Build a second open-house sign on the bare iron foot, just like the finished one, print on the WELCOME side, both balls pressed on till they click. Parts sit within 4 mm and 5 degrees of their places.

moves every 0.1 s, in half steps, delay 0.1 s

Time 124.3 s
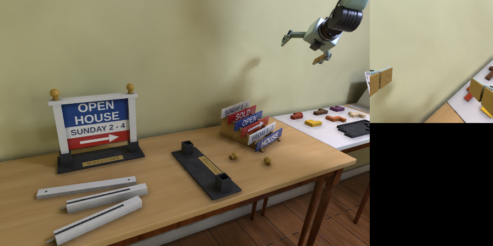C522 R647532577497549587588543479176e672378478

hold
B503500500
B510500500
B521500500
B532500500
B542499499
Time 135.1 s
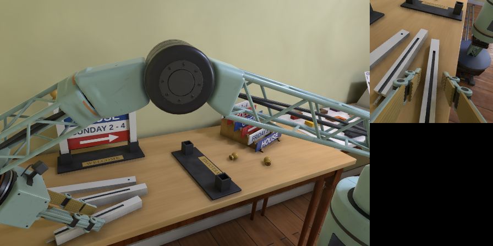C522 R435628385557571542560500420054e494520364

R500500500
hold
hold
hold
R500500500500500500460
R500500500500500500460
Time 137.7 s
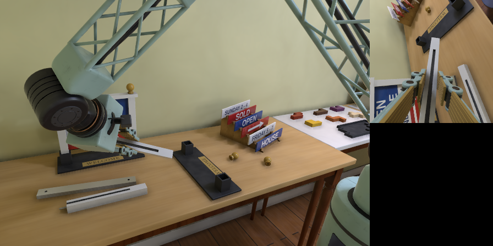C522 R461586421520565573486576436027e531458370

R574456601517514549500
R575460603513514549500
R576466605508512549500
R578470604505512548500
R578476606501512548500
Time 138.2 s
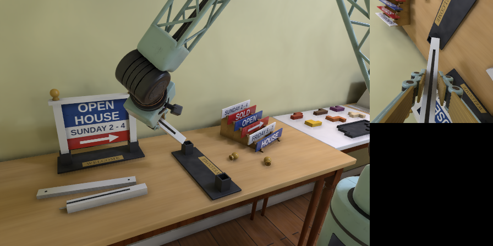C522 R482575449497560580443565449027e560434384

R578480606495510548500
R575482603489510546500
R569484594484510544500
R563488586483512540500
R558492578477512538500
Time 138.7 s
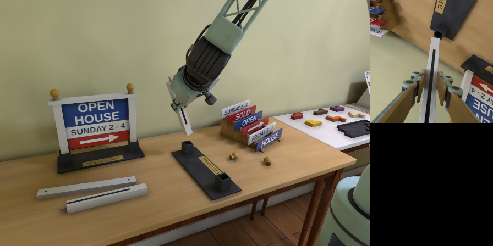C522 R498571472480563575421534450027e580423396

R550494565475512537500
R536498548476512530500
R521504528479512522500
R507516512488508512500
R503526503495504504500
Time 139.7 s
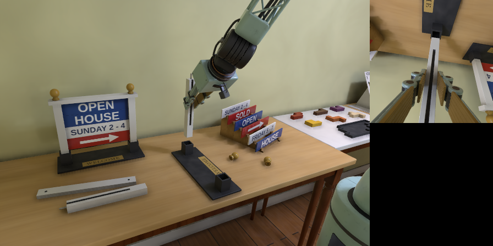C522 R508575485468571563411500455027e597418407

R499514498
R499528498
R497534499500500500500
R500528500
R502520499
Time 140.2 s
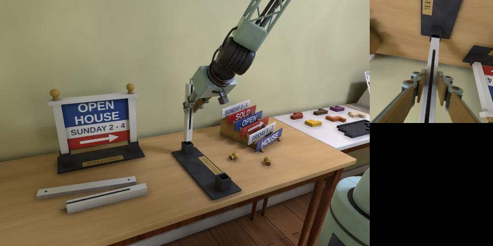C522 R508580485468571563410500456027e592419408

R502516499
R500518500
R500522500
R500530500
R500538500
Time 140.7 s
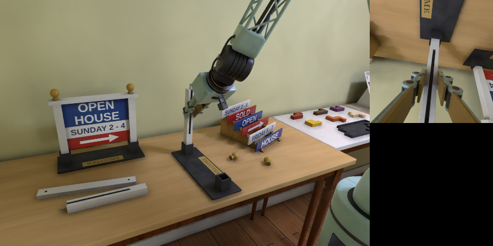C522 R508586485468571563410500455027e586422411

R500542500497500499500
R500538500
R500528500
R500522500
R502512499
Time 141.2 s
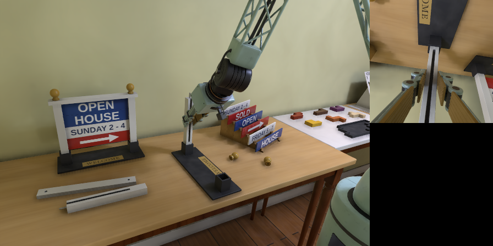C522 R508595485469571563411500455027e578426414

hold
hold
hold
R500502500500500500527
hold
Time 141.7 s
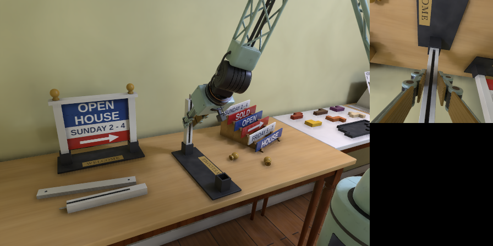C522 R508595485469571563410500456029e577427414

hold
hold
R501496497
R507482486
R515466469
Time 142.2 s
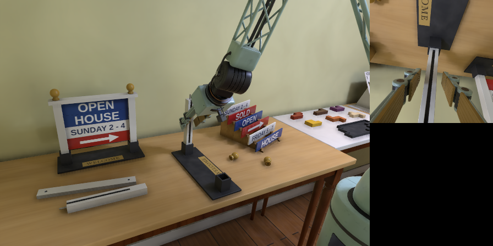C522 R508595484469571563410500455055e577427414

R516460462503506501500
R507466462505510502500
R484478459508518503500
R463486451511522506500
R442494442514526507500
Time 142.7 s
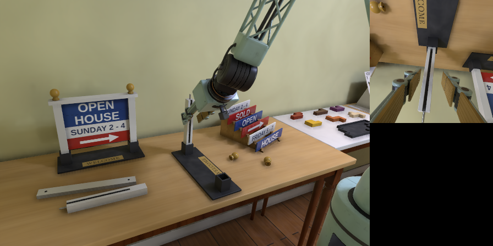C522 R509587474472568568407499463055e582423405

R431496436517528508500
R419496428517530508500
R408498422516532511500
R399500417513536514500
R394504415509538516500
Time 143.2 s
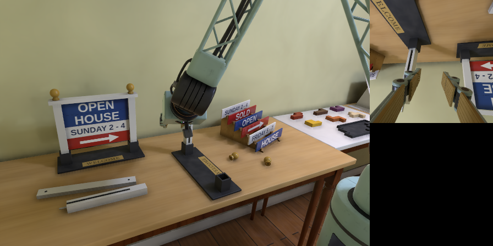C522 R486585454490556582401493492055e555437385

R392508416507542517500
R394510417504544520500
R393516418501544522500
R397518423495544519500
R400524426491544519500
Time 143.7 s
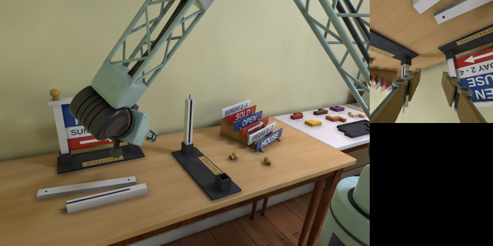C522 R459588432516556581408479532055e530458373

R407530431488544518500
R410534432483544516500
R411542436480544513500
R417546440477542512500
R422552445474542509500
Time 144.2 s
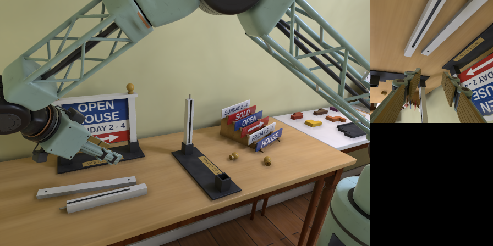C522 R437597414539570560432478570055e510485374

R431556451470542506500
R440560458468540503500
R460552474471534499500
R477542488475524498500
R491536500485514500500
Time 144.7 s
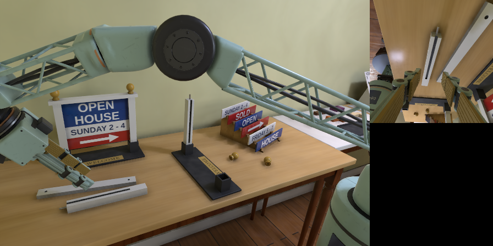C522 R424608404551581529456495590055e496509381

R497532503494506501500
R501520502
hold
hold
R499500503
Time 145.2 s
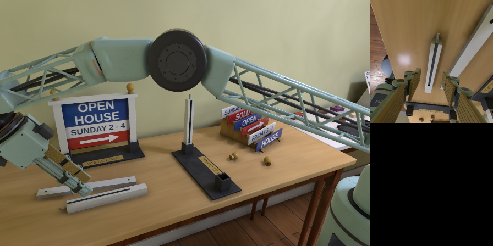C522 R424613404553582523460500592055e494516385

hold
hold
R503514503500502500500
R509538505
R509556505
R505558502
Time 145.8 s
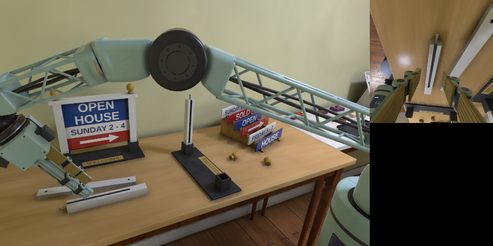C522 R425618405553582523461500592055e493517386

R503550501
R501542502
R500528500
hold
hold
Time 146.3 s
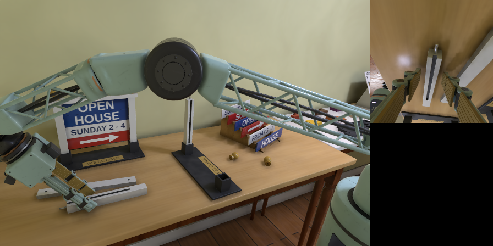C522 R425629405553581523461500592055e492521386

hold
R500500500498500501460
R500500500498500501460
R500500500500500500460
R500500500500500500460
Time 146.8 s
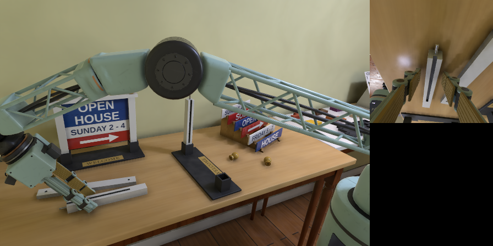C522 R425629405553582522461500592048e492521386

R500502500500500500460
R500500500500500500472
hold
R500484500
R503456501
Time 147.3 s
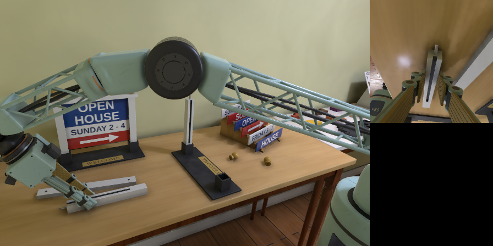C522 R425629405553582522461500592027e492521386

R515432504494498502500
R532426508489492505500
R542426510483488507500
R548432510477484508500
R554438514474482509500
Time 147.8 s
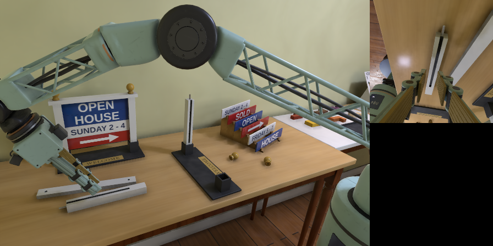C522 R432613407548585519454506589018e503495389

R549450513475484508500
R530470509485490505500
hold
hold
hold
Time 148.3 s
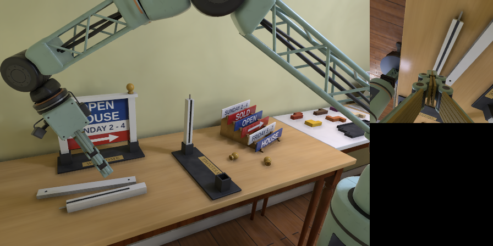C522 R440604409542590512445515582000e512480393

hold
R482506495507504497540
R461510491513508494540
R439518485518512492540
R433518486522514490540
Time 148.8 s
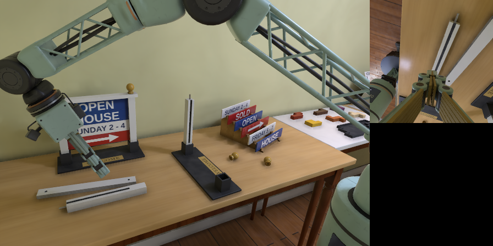C522 R435605408545588515449512585000e505491391

R439522485523514492540
R454526489523514492540
R475528493517510495540
R488536497507504497529
R500526500
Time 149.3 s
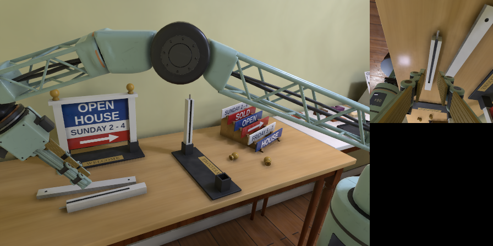C522 R423610405552582523459501591039e494514386

R501514502
hold
R498500501501500502500
hold
hold
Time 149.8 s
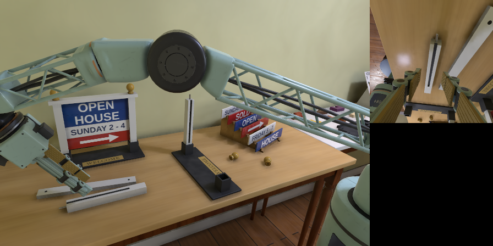C522 R423614405552582523459500591054e493517386

R503512501
R510534502
R511552504500502500500
R508558503
R503552501
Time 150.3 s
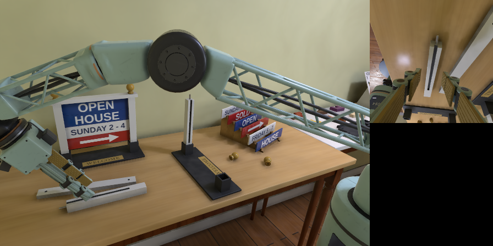C522 R424620406552582523460500592054e493517386

R502542499
R500528500
hold
hold
hold
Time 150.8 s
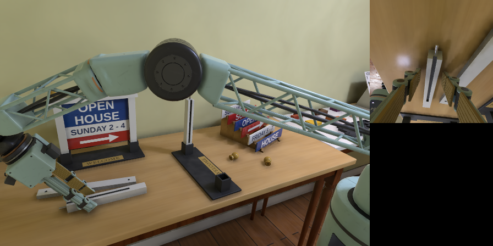C522 R425629406553582523460500592054e492521386

hold
hold
R497500499
hold
hold
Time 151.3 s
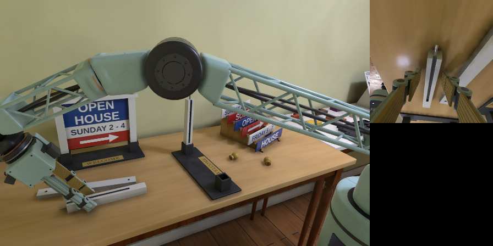C522 R424629406552582523460500592054e492521386

hold
R500500500500500500460
R500500500500500500460
R500500500500500500460
R500500500500500500460
R500500500500500500461
hold
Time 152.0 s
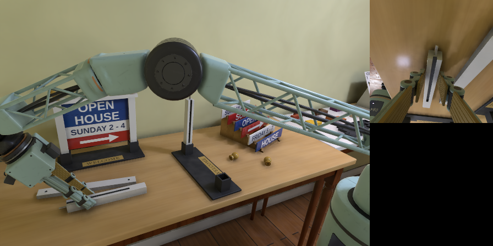C522 R424629406552582523460500592028e492521386

R500494500
R502470499
R507444501498498501500
R522428506493494503500
R537424510486490504500
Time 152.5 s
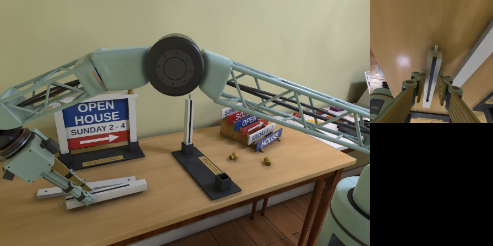C522 R425622406551583523459500591027e495512387

R546426511481486506500
R550434511475484508500
R556444513473482507500
R557446515471480508500
R564444518469478509500
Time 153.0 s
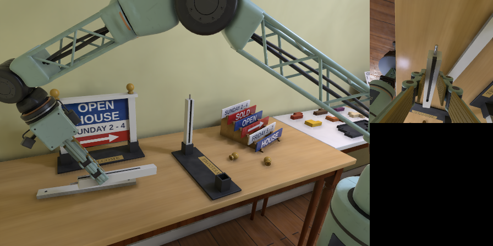C522 R437607409543589515447512584027e509485392

R575442518467478510500
R586442522467476510500
R593442523463474510500
R603440525461472510500
R610440528458470509500
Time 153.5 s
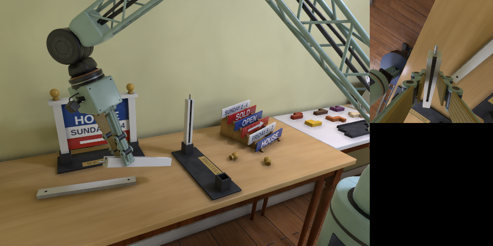C522 R459591414531595495426527561027e539451404

R617440530458468509500
R618442532456468510500
R621444533456468510500
R623446532456466510500
R623450532456464508500
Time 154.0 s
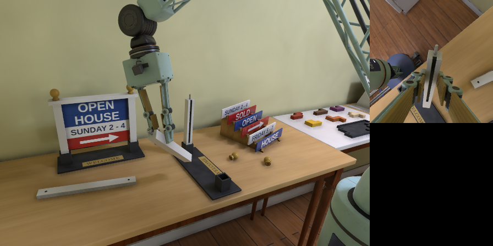C522 R490577422522592468409531526027e566433417

R623452532454464509500
R618454532452462510500
R610458528452460510500
R601464526454460509500
R584474523454462509500
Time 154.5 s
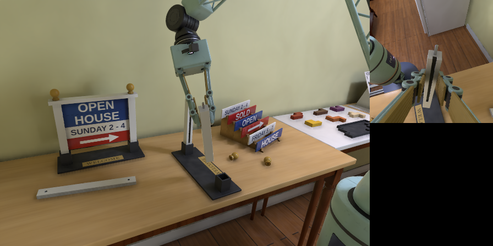C522 R518566428523579443403521489027e579429427

R567482519456464510500
R543492514462468508500
R525502507471474504500
R508518503483482501500
R501528502
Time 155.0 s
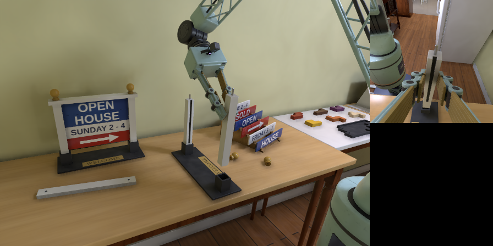C522 R533562432534560427409501459027e576434440

R500522500497498499500
R500508500
hold
hold
R501514502503500501500
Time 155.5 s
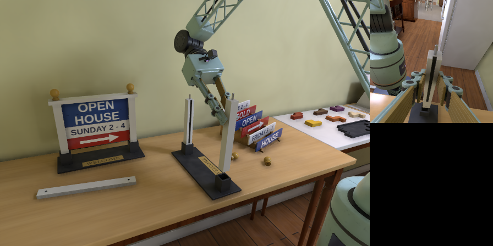C522 R533566432537557426410500456027e572438442

R502528504
R501532502
R501526502
R500520500
R500516500
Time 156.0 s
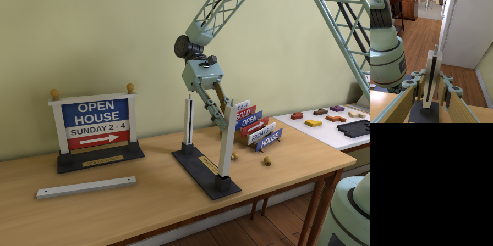C522 R534572433537557427410500456027e569440445

R500518500
R500522500
R500532500
R500538500
R500538500
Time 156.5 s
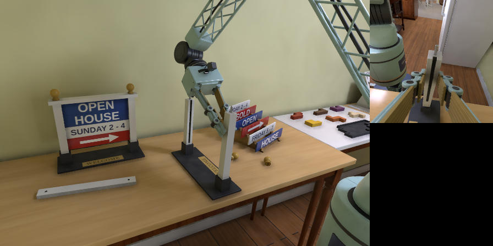C522 R534578432537557427410501456027e567442446

R498536501
R498530501
R498522501
R500510500
hold
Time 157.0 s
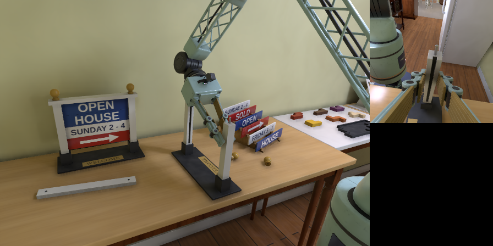C522 R534586432537557427410501456027e563447449

R500502500
hold
R500502500501500502527
R500502500
hold
hold
